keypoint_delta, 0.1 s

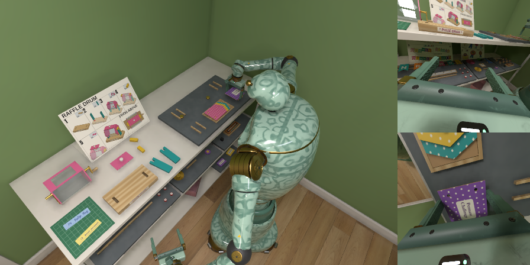R 282 1066 1288, 0 100 0, -76 0 64, 99. L -101 1157 378, -36 7 93, 93 4 36, 110. Base. Camera 1132, 3 75 66, 100 -4 0

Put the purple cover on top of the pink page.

R464486457494499505506500494 L500500500
